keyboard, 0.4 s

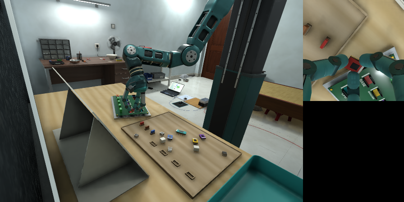R -61 320 649, -12 99 -2, -73 -8 68, 20, tips 0 -18 152, 16 9 152, -16 9 153. Base. Camera 400, 3 39 92, 100 -7 0

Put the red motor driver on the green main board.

> a62 r1 s9 i4 q38 j4 x15
